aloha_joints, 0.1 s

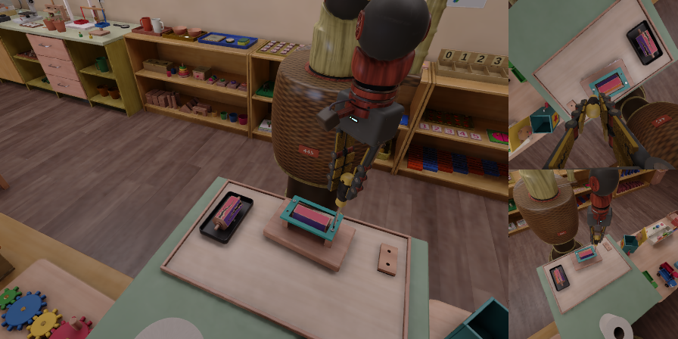R joints -19 0 41 110 0 29 -129, 425 141 939, 0 0 -100, -52 -85 0, 24. Torso joints 265. Camera 853 170 1312, -67 -36 -65, -47 88 0
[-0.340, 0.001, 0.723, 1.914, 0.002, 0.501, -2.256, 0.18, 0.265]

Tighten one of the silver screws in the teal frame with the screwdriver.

[-0.342, -0.004, 0.725, 1.918, 0.006, 0.494, -2.764, 0.12, 0.265]
